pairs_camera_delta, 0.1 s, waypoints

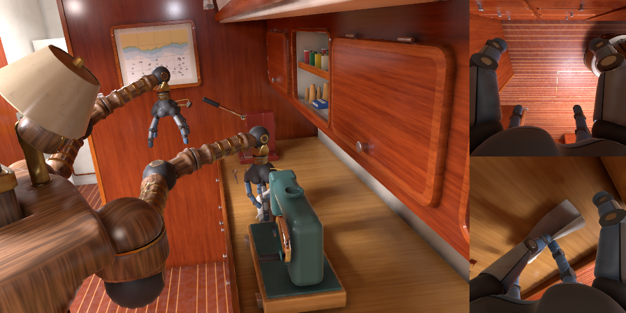R 113 190 1491, 8 94 33, -100 9 -2, 0, tips 0 -5 181, 116 0 176, 0 13 180, -120 0 176. L -300 -89 1711, 8 94 33, 76 16 -63, 195, tips 0 110 179, 110 0 179, 0 -110 179, -110 0 179. Camera 1618, -8 -94 -34

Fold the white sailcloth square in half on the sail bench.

R: position x=+0 y=+6 z=+2 rotation rx=+0.1 ry=+0.1 rz=-0.1 grip=+1 thumb thumb_x=+0 thumb_y=+33 thumb_z=-24 index index_x=+0 index_y=+0 index_z=+0 middle middle_x=+0 middle_y=-45 middle_z=-36 ring ring_x=+2 ring_y=+0 ring_z=+0 | L: position x=-1 y=+0 z=+0 rotation rx=+0.1 ry=+0.0 rz=+0.0
